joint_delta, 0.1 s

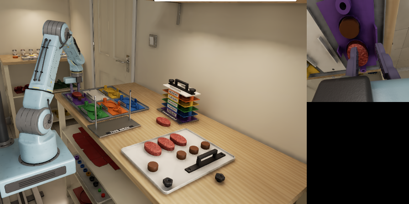R joints -44 28 9 101 -21 60 129, 376 385 71, -1 0 -100, -100 0 1, 31. Torso joints 468. Base. Camera -85 -985 546, 57 74 -36, 80 -60 6

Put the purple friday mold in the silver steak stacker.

R463505500504502490542480 B500500500
